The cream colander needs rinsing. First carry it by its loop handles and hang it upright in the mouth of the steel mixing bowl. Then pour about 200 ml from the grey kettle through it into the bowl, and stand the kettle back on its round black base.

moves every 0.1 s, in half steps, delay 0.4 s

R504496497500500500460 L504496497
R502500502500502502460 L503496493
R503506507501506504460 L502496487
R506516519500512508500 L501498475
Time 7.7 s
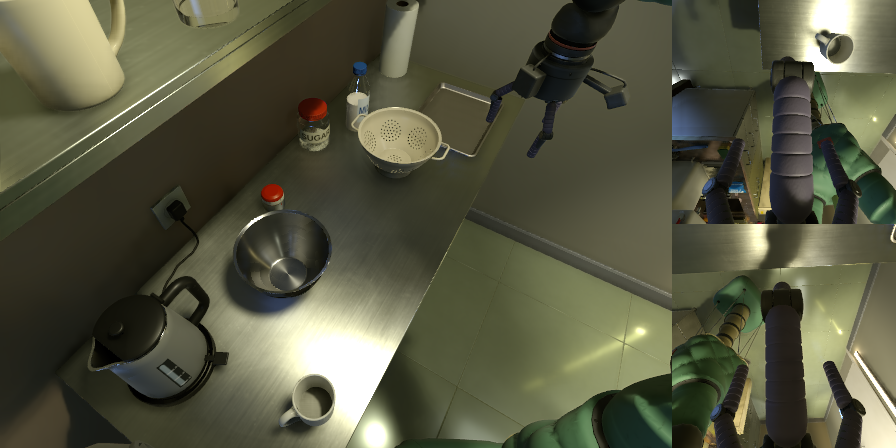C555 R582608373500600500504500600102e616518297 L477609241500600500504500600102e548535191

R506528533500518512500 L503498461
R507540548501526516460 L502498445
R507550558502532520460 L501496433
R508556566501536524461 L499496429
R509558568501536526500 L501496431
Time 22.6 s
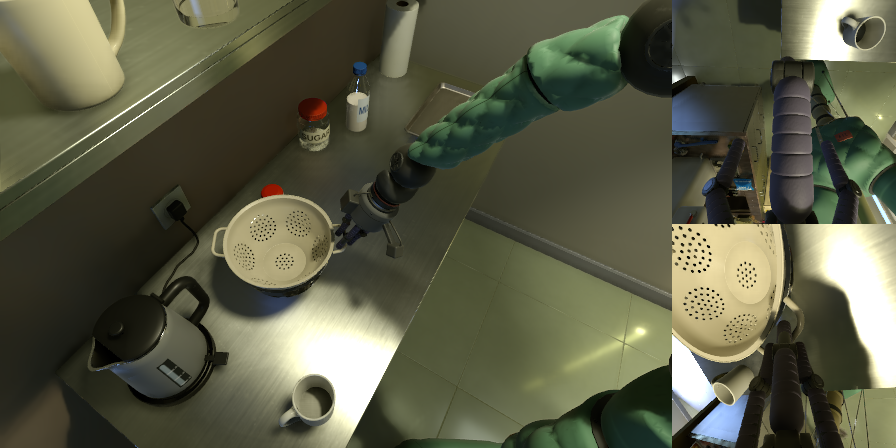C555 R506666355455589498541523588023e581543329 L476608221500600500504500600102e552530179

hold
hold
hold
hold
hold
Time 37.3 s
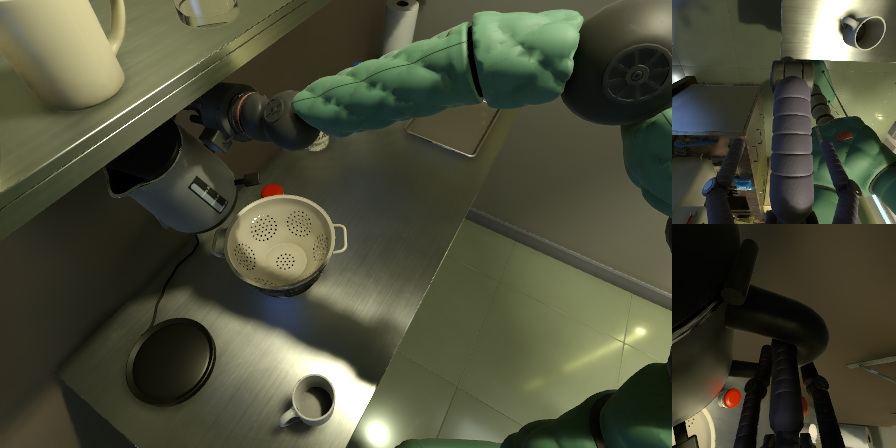C555 R439599378422532555483406529033e563543318 L476608221500600500504500600102e552530179

R575502573504494499500
R577510571506494497500
R582518568506494497500
R586530565507492497500
R579540552512492498500
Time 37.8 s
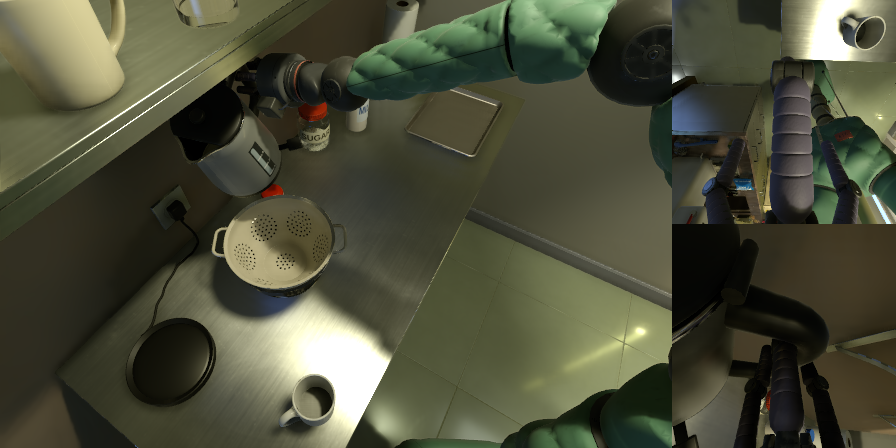C555 R456600399420530552478405521033e573544325 L476608221500600500504500600102e552530179

R566542536516494497500
R548538515520496496500
R532530498524498496500
R517522481526498495500
R507516472529498494500
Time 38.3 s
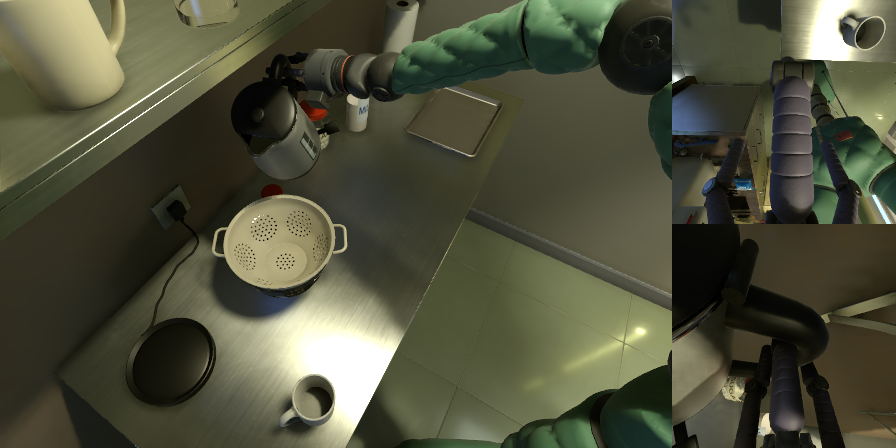C555 R474608416418527550473404508033e580545333 L476608221500600500504500600102e552530179

R500512465529500494500
R498508466529500494500
R498504468526500495500
R499498472522498498500
R502496477514498499500
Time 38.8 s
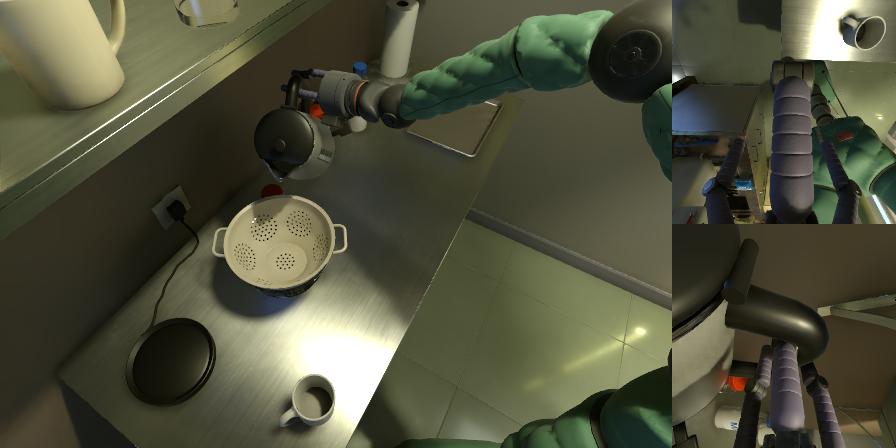C555 R479616416418519554469406485034e580549335 L476608221500600500504500600102e552530178

R503494483510500500500
R502492489
R503490493502500500500
hold
R504490497
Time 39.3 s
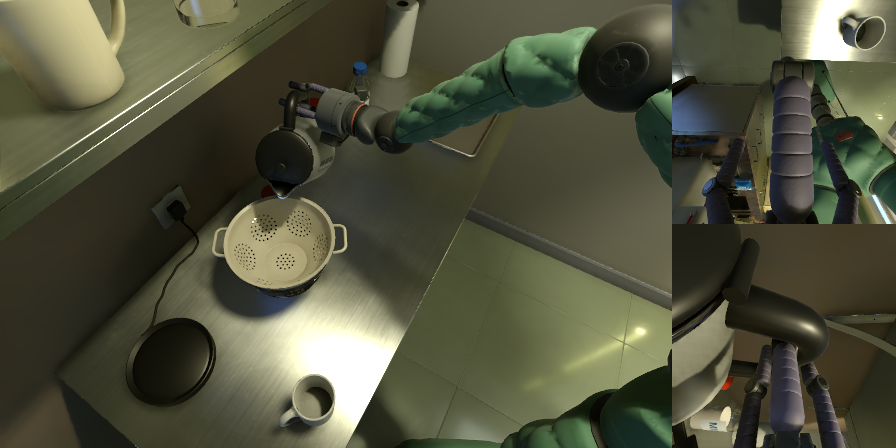C555 R478618410418511557466411469033e578552334 L476608221500600500504500600102e552530179

hold
hold
hold
hold
hold
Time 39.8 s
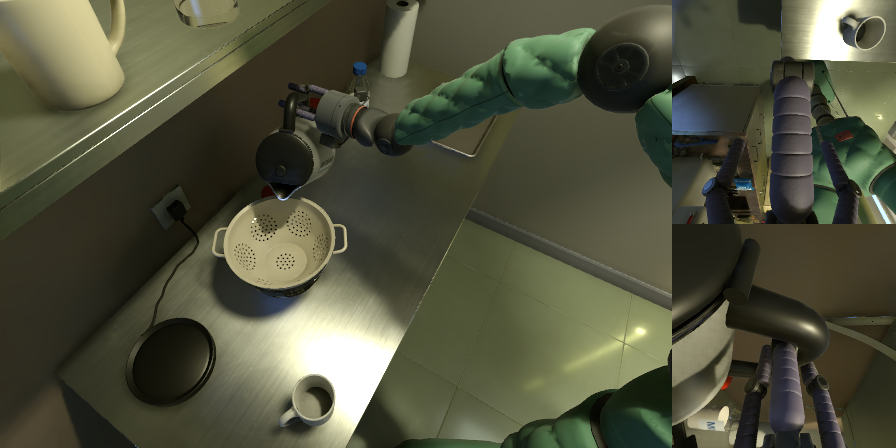C555 R478619410419511557465412467033e578552334 L476608221500600500504500600102e552530179

R504488491502500500500
R504486487506500499500
R502484479512500498500
R499482472515500495500
R498482466519500494500
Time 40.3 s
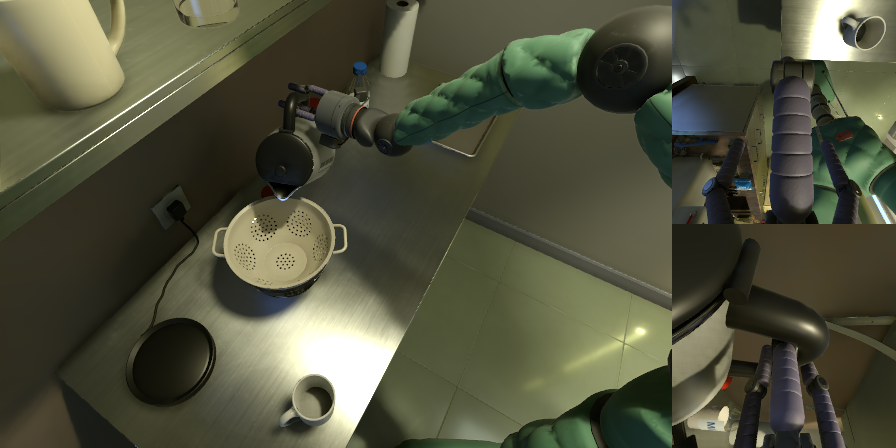C555 R478619410419511557465412467033e578552334 L476608221500600500504500600102e552530179

R497482464522500496500
R497482464524500496500
R497478464524500497500
R497478462524500497500e485500499
R496478460524498497500
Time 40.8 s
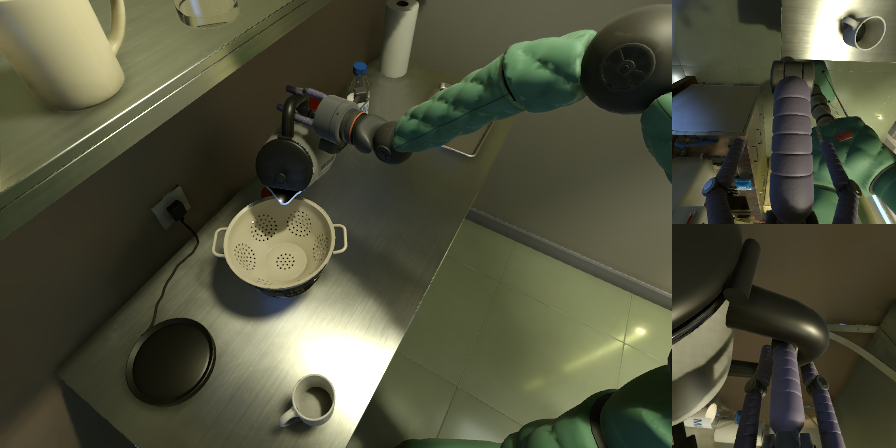C555 R477617405419508558462418458033e578551332 L476608221500600500504500600102e552530179

R497482462524498496500
R498482466522498496500
R499484472518500499500
R500486480514500499500
R502488487510500500500
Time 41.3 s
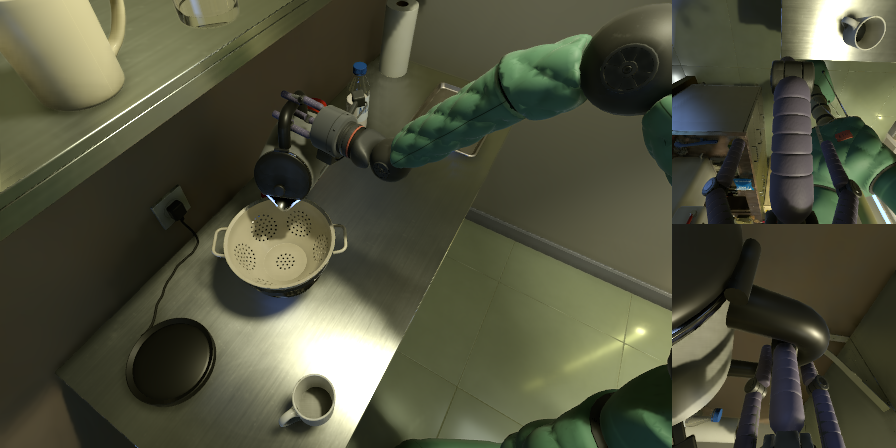C555 R476615398419500559460427444033e577550331 L476608221500600500504500600102e552530179

hold
hold
R504490497504500499500
hold
hold
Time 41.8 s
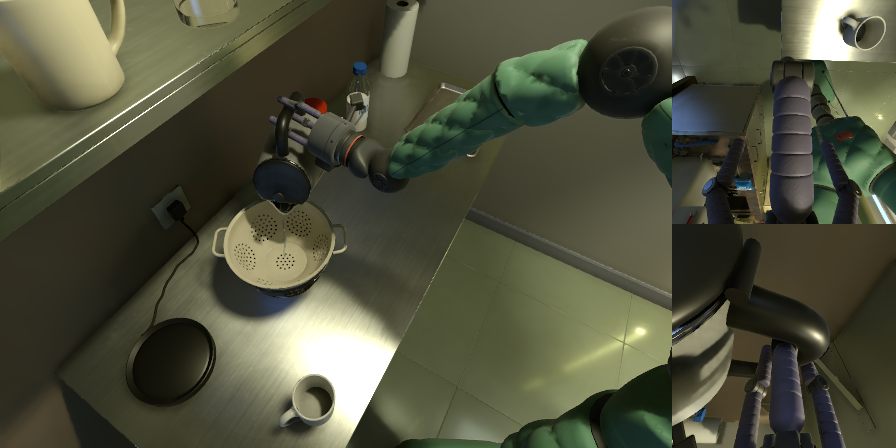C555 R475614393419495559459434438033e576550330 L476608221500600500504500600102e552530179

hold
hold
hold
hold
hold
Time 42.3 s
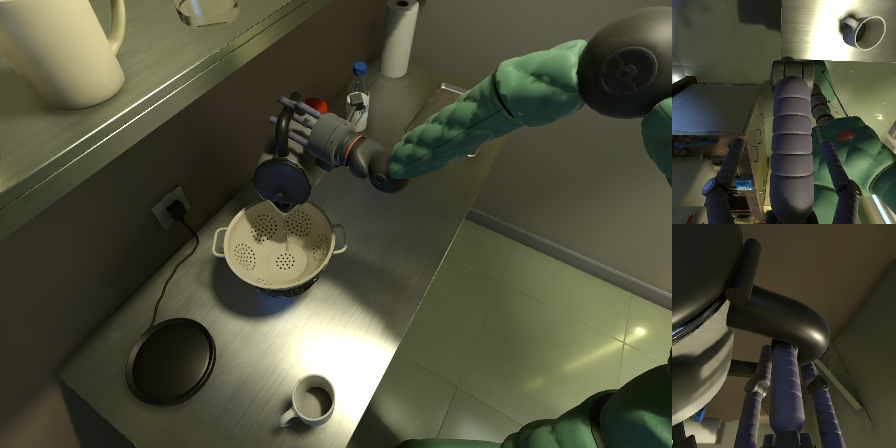C555 R475614393419495558459434437033e576550330 L476608221500600500504500600102e552530179

R503488495506500499500
R503486495
hold
hold
hold
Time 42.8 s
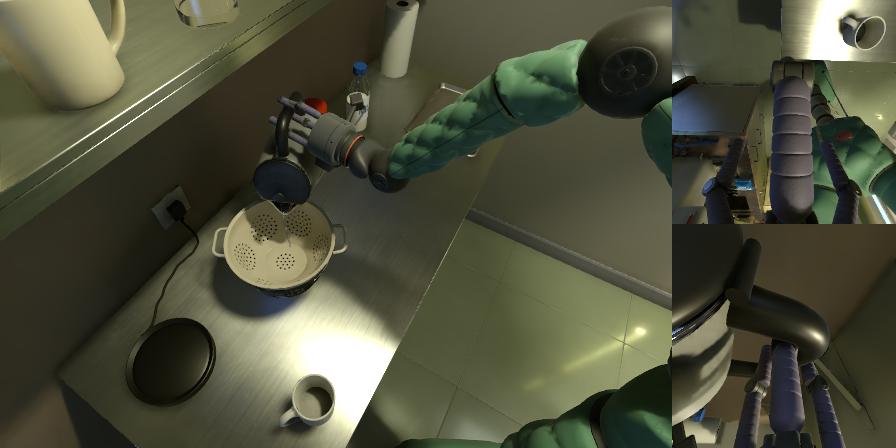C555 R475614393419495558459434437033e576550330 L476608221500600500504500600102e552530179

hold
hold
hold
hold
hold
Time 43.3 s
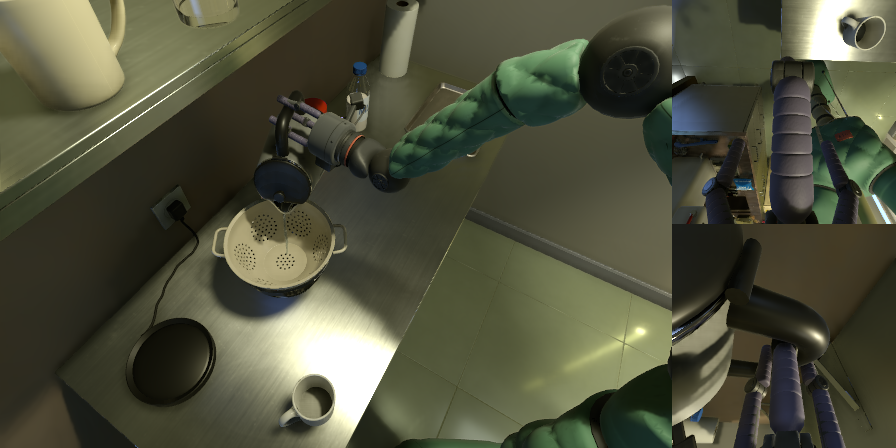C555 R475614393419495558458435437033e576550329 L476608221500600500504500600102e552530179

hold
hold
hold
hold
hold
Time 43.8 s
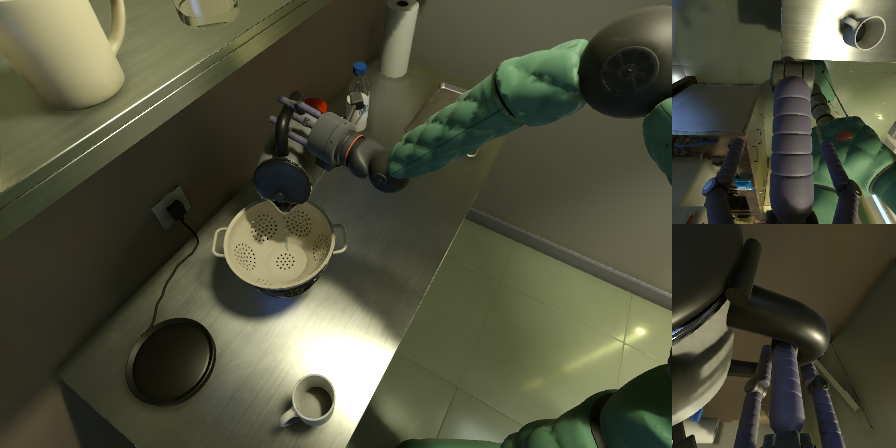C555 R475614393419495558458435437033e576550329 L476608221500600500504500600102e552530179

hold
hold
hold
hold
hold
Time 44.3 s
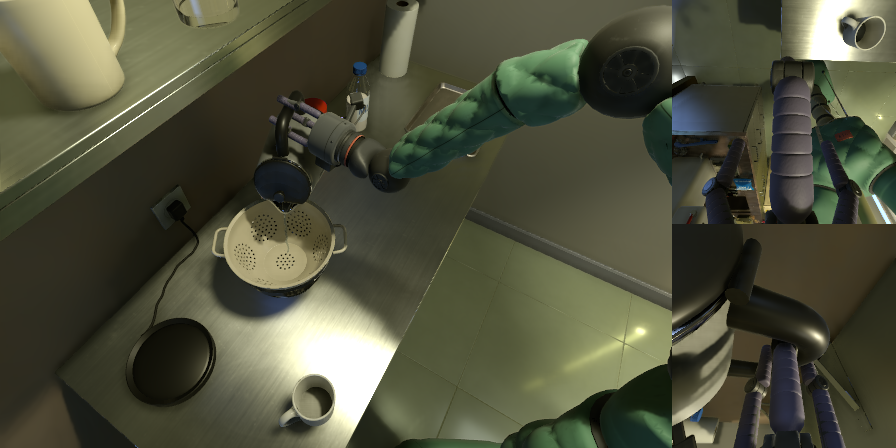C555 R475614393419495558458435437033e576550329 L476608221500600500504500600102e552530179

hold
R502490491506500501500
R502488487508500500500
R500486480514500499500
R499484474516500497500
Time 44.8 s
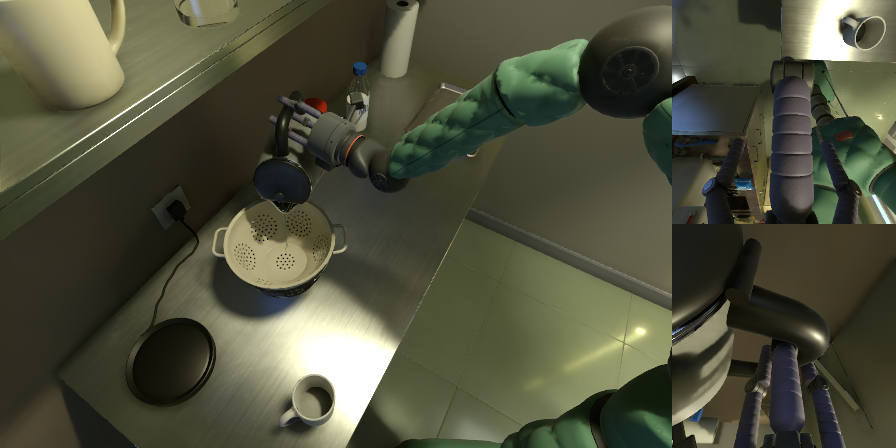C555 R475614393419495558458435437033e576550329 L476608221500600500504500600102e552530179

R499482474516500497500
R500482478514500497500
hold
hold
hold
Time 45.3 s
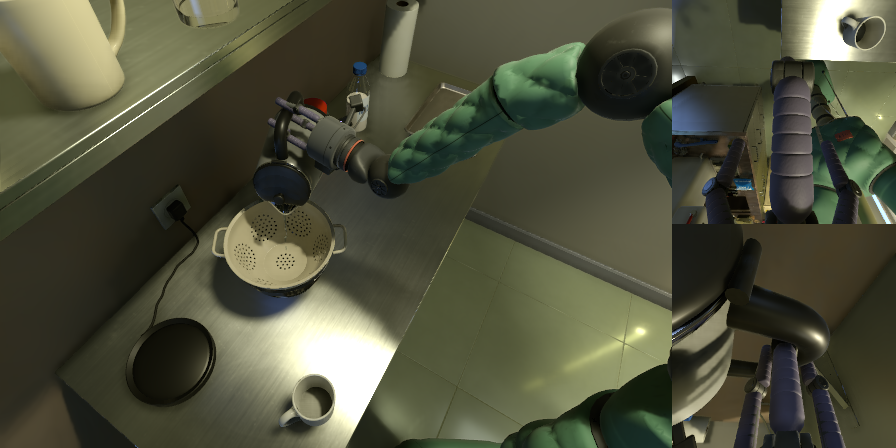C555 R475613391419492558458439433033e575550329 L476608221500600500504500600102e552530179

hold
hold
hold
hold
hold
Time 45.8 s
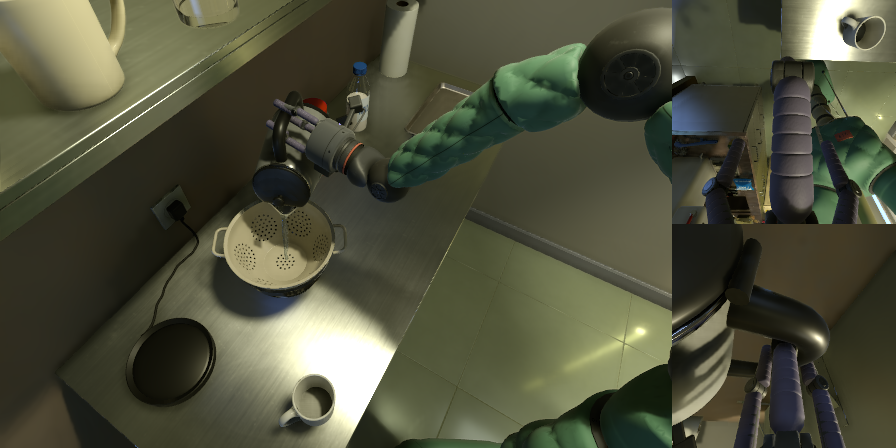C555 R474612388419491558457442431033e575550328 L476608221500600500504500600102e552530179

hold
hold
hold
hold
hold
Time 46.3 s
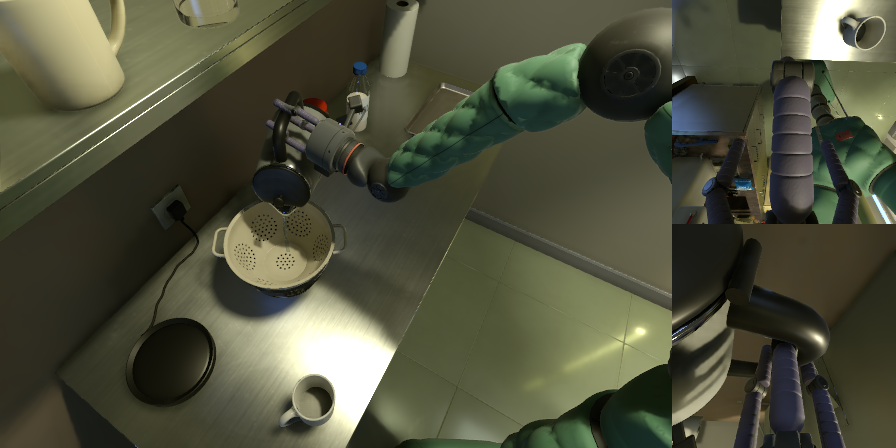C555 R474612388419491558457442431033e575550328 L476608221500600500504500600102e552530179

hold
hold
hold
hold
hold
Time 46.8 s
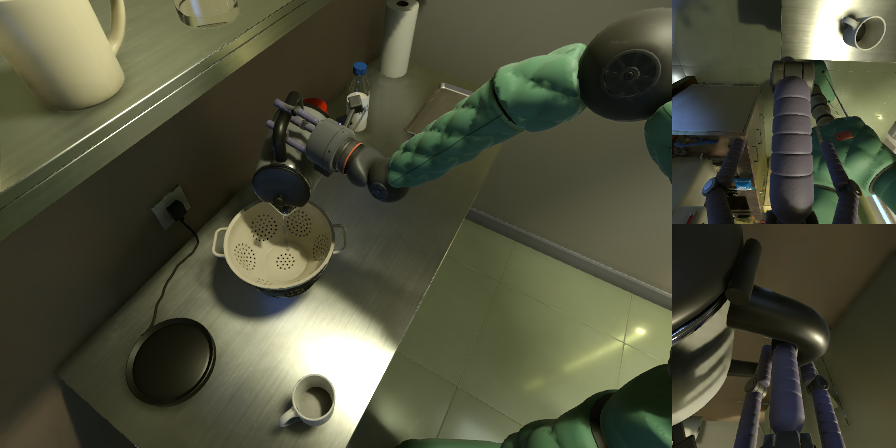C555 R474612388419491558457442431033e575550328 L476608221500600500504500600102e552530179

hold
hold
hold
hold
hold
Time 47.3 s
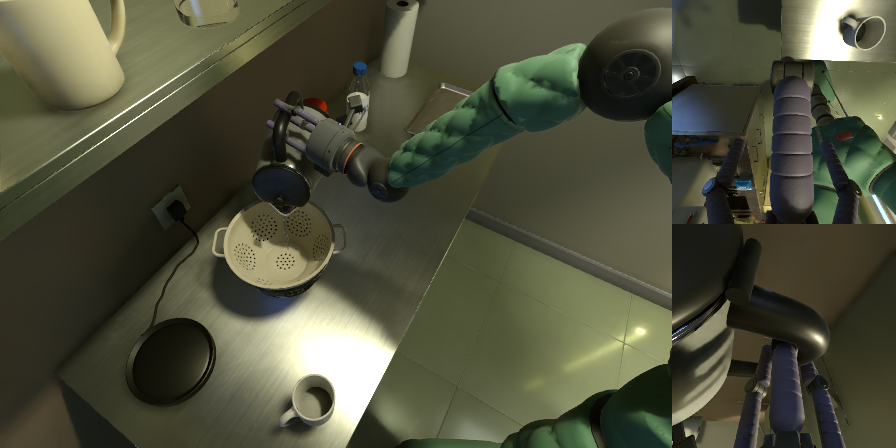C555 R474612388419491558457442431033e575550328 L476608221500600500504500600102e552530179

hold
hold
hold
hold
hold
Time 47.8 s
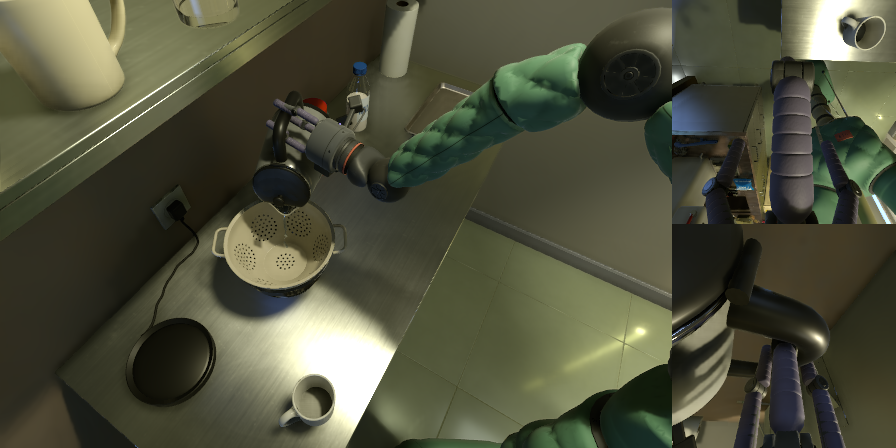C555 R474612388419491558457442431033e575550328 L476608221500600500504500600102e552530179

hold
hold
hold
R502490491508500500500
R501488485510500500500
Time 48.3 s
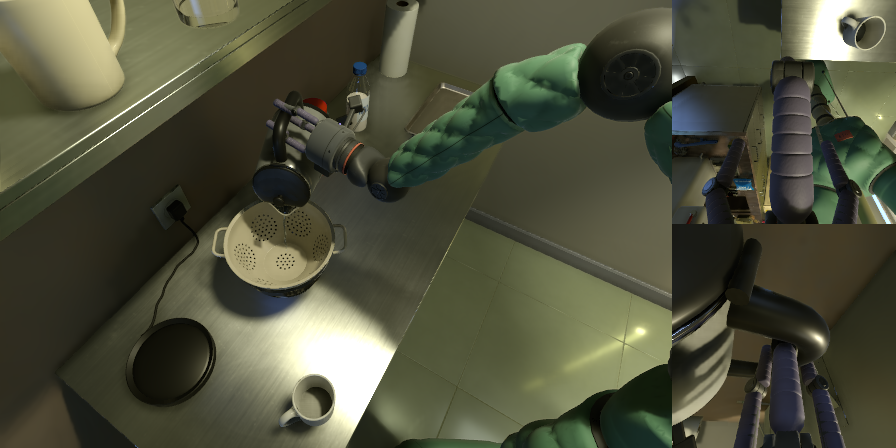C555 R474612388419491558457442431033e575550328 L476608221500600500504500600102e552530179

R500486478516500497500
R499484472518500497500
R499484474518500499500
R498486478514498499500
hold
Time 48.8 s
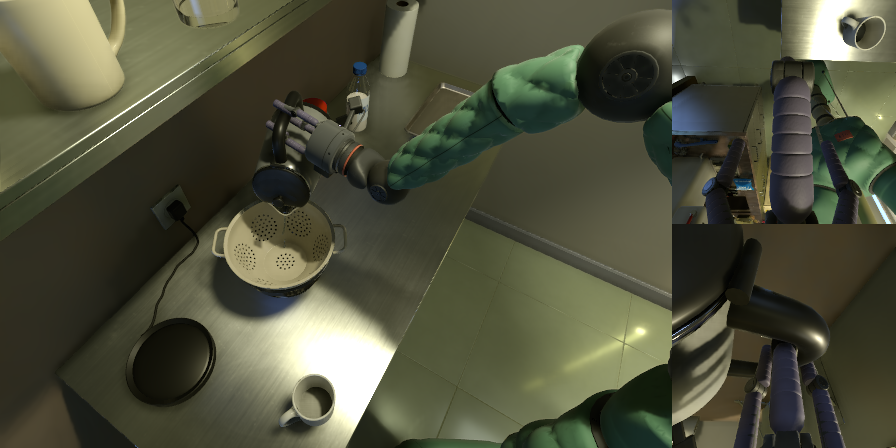C555 R474612387419489558457444429033e575550328 L476608221500600500504500600102e552530179

R501490494
hold
hold
hold
hold
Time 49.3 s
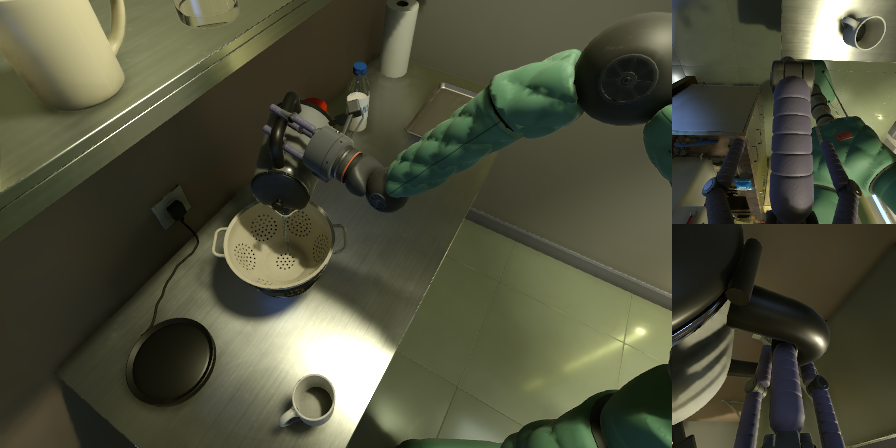C555 R473611383419486556457450425033e574551327 L476608221500600500504500600102e552530179

hold
hold
hold
hold
hold
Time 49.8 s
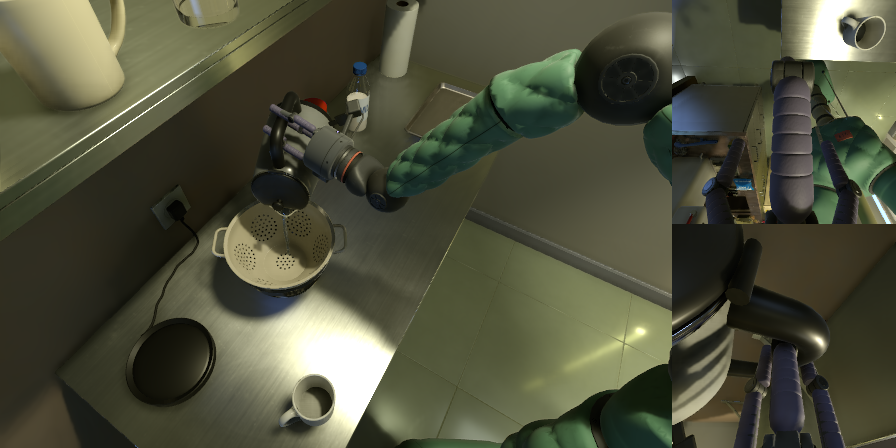C555 R473611383419486556457450425033e574551327 L476608221500600500504500600102e552530179

hold
hold
R505492503500500500500
R506494511496500501500
R509498525486500503500
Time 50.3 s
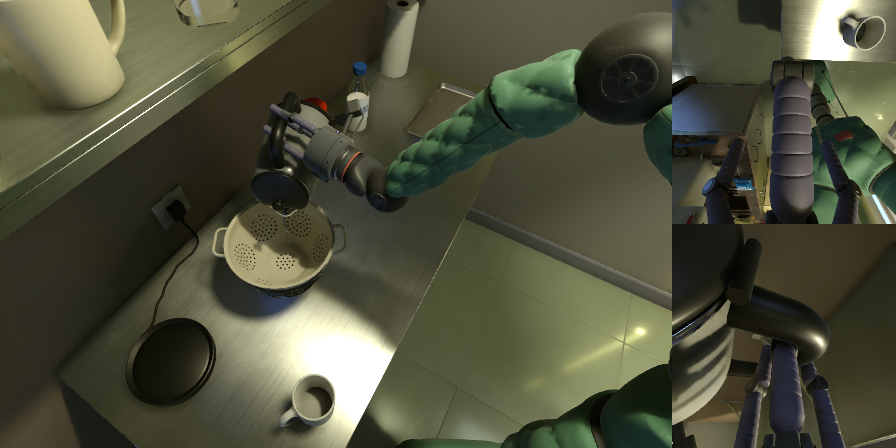C555 R473611383419486556457450425033e574551327 L476608221500600500504500600102e552530179

R511500539478500504500
R512504553471502506500
R515506560467502506500
R516508564463502507500
R516506562461500507500
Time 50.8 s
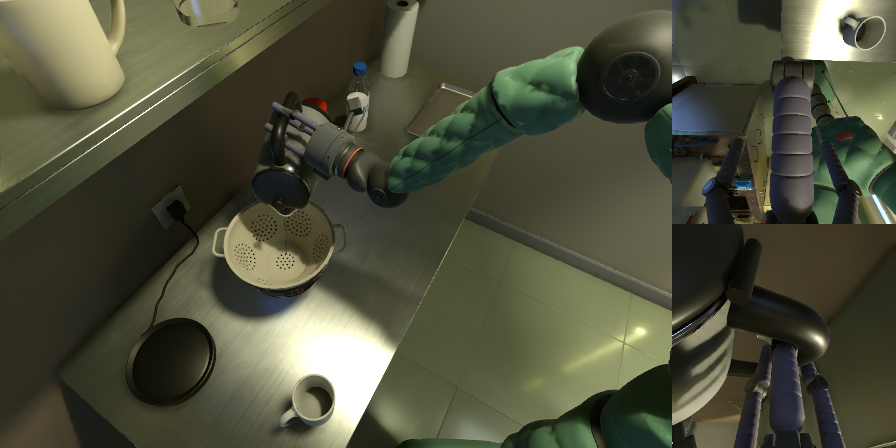C555 R474612386419489557458445428033e574550328 L476608221500600500504500600102e552530179

R515504560458500506500
R515500556458500506500
R514496552458502506500
R513490548461502507500
R513484544459502508500
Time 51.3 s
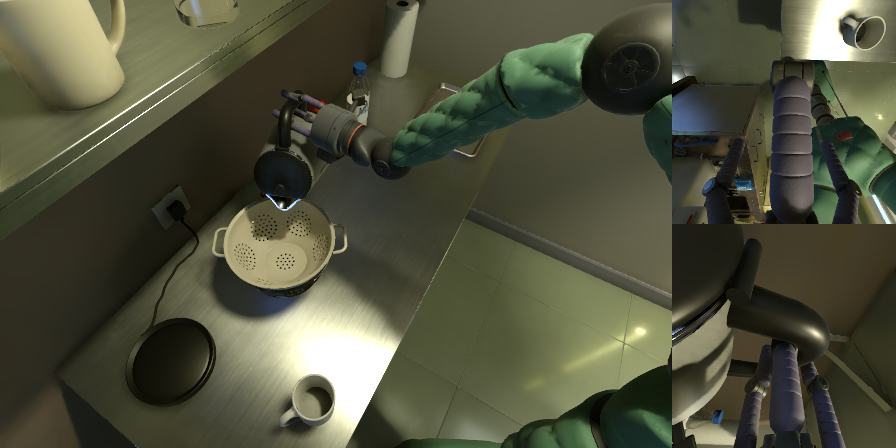C555 R476615400419502558462423449033e577550331 L476608221500600500504500600102e552530179

R512476541457502508500
R511468537457502508500
R508462531457502510500
R497458519459502510500
R483454505463504509500
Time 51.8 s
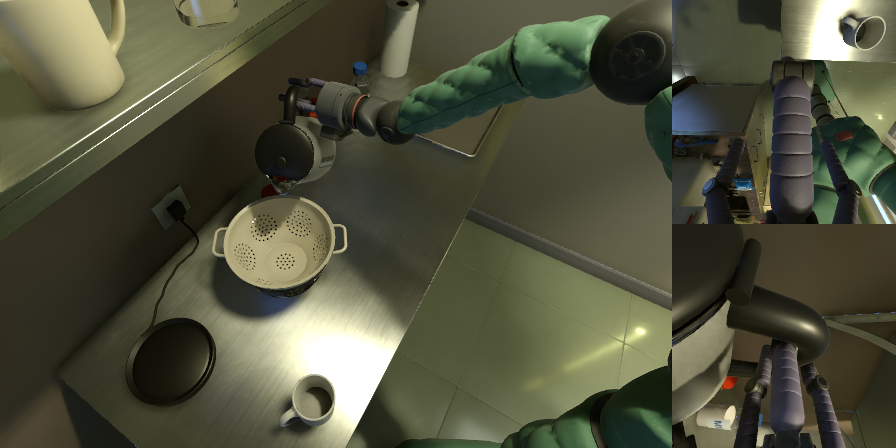C555 R478616411418515556465410474033e580549333 L476608221500600500504500600102e552530179

R458452482469508508500
R437454459475510509500
R420464432479510508500
R414474412481508508500
R417484404483508507500
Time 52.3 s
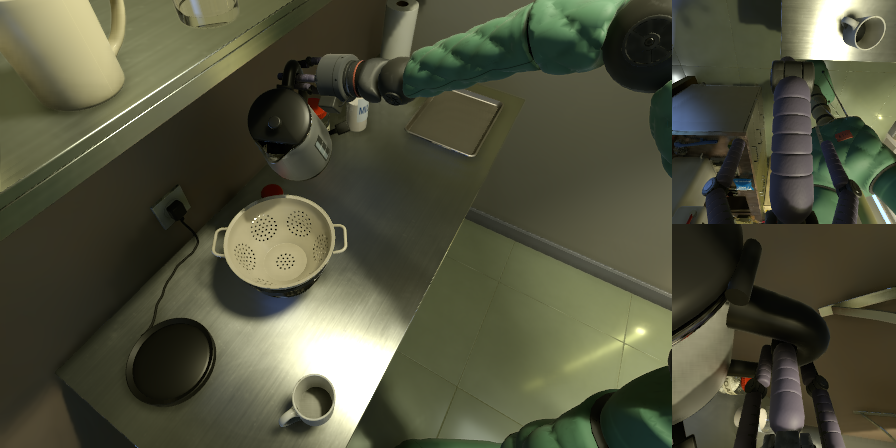C555 R477609417418529549471405507033e582546334 L476608221500600500504500600102e552530179

R425488404485508507500
R429490406485506507500
R431490403485506505500
R430490399485506505500
R429492391483506505500
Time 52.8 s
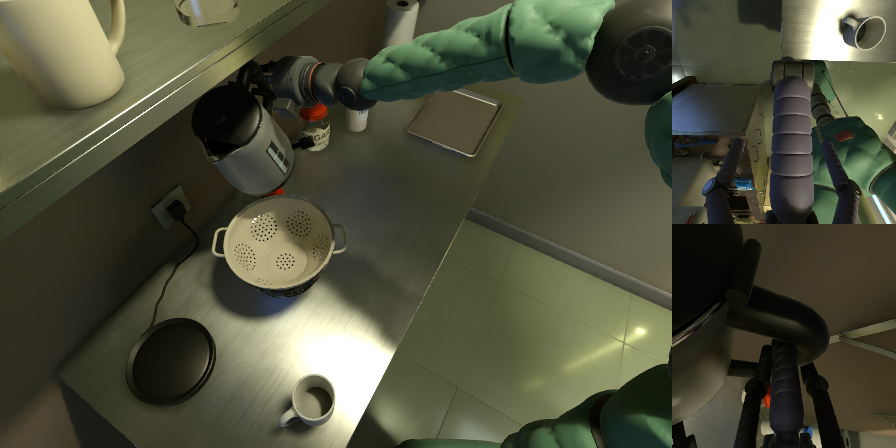C555 R459604403420530552477405520033e575545328 L476608221500600500504500600102e552530179

R430492387481506508500
R431490383479508508500
R435490382481508508500
R436492380481506506500
R440496379481506506500
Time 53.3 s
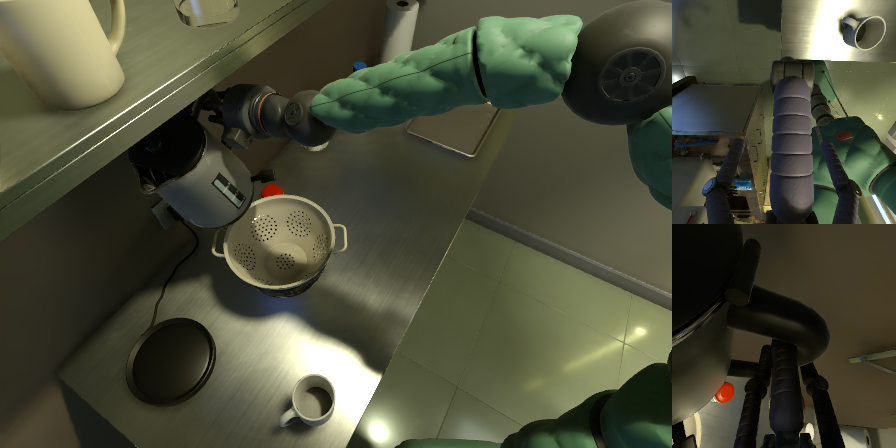C555 R442604382422532554481406529033e565545321 L476608221500600500504500600102e552530179

R444504378481506508500
R451516381481508508500
R463538391481508508500
R476560405481508508500
R492584426481508508500
